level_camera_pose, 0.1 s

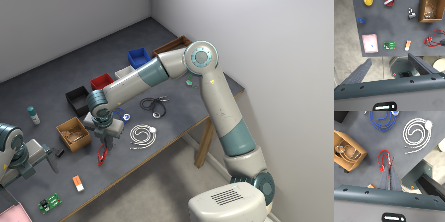R -164 972 571, 0 100 0, 96 0 -29, 7. L -346 856 361, 0 100 0, 66 0 75, 128. Camera 1056, 5 79 61, 100 -6 0
R459743393500600500596500471007 L414714340500600500566500575128

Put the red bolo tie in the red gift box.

R458728397500600500598500478006 L413714340500600500566500575128
